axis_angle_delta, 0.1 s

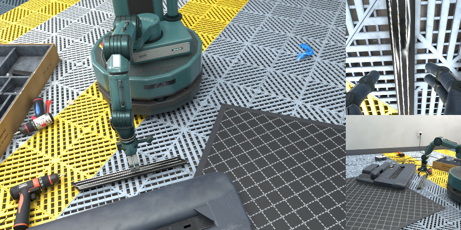R 529 -182 76, 2 0 -100, 100 0 2, 64, tips 0 -41 122, 10 37 123, -10 37 123. Camera 1349 -188 1049, -72 15 -68, 26 96 -6

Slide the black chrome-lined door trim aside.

position: 0.0 -1.0 -1.0; rotation: -0.78 -0.62 0.03 0.3; gripper: 5.9; thumb: 0.0 0.3 0.0; index: 0.0 -0.2 0.0; middle: 0.0 -0.2 0.0
